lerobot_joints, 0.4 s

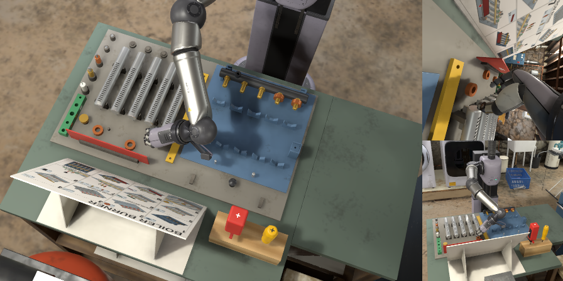R joints 91 19 63 55 -116 -98 73, 583 -234 61, -45 -42 -79, 67 -74 0, 27, tips 13 12 105, 12 67 106, 5 36 62, -9 34 55. Torso joints 820. Base. Camera 1071 61 1344, -37 -11 -92, -33 94 3
{"j1.pos": 91.1, "j2.pos": 18.6, "j3.pos": 62.9, "j4.pos": 55.3, "j5.pos": -115.9, "j6.pos": -97.9, "j7.pos": 73.1, "grip.pos": 33, "thumb_x.pos": 12.8, "thumb_y.pos": 12.3, "thumb_z.pos": 104.8, "index_x.pos": 12.4, "index_y.pos": 66.8, "index_z.pos": 105.6, "middle_x.pos": 5.3, "middle_y.pos": 36.5, "middle_z.pos": 62.0, "ring_x.pos": -8.7, "ring_y.pos": 33.6, "ring_z.pos": 55.1, "t1.pos": 820.2, "forward.pos": 0.0, "left.pos": 0.0, "turn_left.pos": 0.0}

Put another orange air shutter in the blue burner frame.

{"j1.pos": 90.1, "j2.pos": 18.2, "j3.pos": 62.5, "j4.pos": 54.5, "j5.pos": -116.1, "j6.pos": -97.0, "j7.pos": 73.5, "grip.pos": 33, "thumb_x.pos": 12.0, "thumb_y.pos": 12.4, "thumb_z.pos": 104.7, "index_x.pos": 12.4, "index_y.pos": 67.0, "index_z.pos": 105.6, "middle_x.pos": 5.3, "middle_y.pos": 36.5, "middle_z.pos": 62.1, "ring_x.pos": -8.7, "ring_y.pos": 33.7, "ring_z.pos": 54.9, "t1.pos": 820.2, "forward.pos": 0.0, "left.pos": 0.0, "turn_left.pos": 0.0}
